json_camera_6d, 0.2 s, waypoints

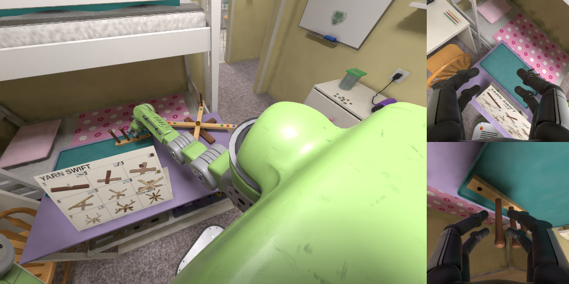R -470 -70 873, -57 28 77, -42 71 -56, 32, tips 18 -23 147, 18 24 147, -18 24 146, -18 -25 146. L -652 -8 344, -44 21 87, 46 -78 42, 65, tips 18 40 146, 18 -41 146, -18 -41 147, -18 41 146. Base. Head -50 52. Camera 749, 0 -61 -79
{"right": {"position": [-0.470, -0.070, 0.873], "rotation": [0.709, 0.643, 0.290, -0.417, 0.714, -0.563], "gripper": 0.032, "thumb": [0.018, -0.023, 0.147], "index": [0.018, 0.024, 0.147], "middle": [-0.018, 0.024, 0.146], "ring": [-0.018, -0.025, 0.146]}, "left": {"position": [-0.652, -0.008, 0.344], "rotation": [-0.769, -0.591, -0.243, 0.464, -0.778, 0.423], "gripper": 0.065, "thumb": [0.018, 0.040, 0.146], "index": [0.018, -0.041, 0.146], "middle": [-0.018, -0.041, 0.147], "ring": [-0.018, 0.041, 0.146]}, "base": [0.000, 0.000, 0.000], "head": [-0.876, 0.908]}

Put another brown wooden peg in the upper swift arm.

{"right": {"position": [-0.480, -0.070, 0.881], "rotation": [0.735, 0.629, 0.254, -0.418, 0.714, -0.562], "gripper": 0.023, "thumb": [0.018, -0.019, 0.147], "index": [0.018, 0.019, 0.147], "middle": [-0.018, 0.019, 0.146], "ring": [-0.018, -0.021, 0.146]}, "left": {"position": [-0.652, -0.008, 0.344], "rotation": [-0.770, -0.591, -0.242, 0.464, -0.778, 0.422], "gripper": 0.065, "thumb": [0.018, 0.041, 0.146], "index": [0.018, -0.041, 0.146], "middle": [-0.018, -0.041, 0.147], "ring": [-0.018, 0.041, 0.146]}, "base": [0.000, 0.000, 0.000], "head": [-0.876, 0.908]}
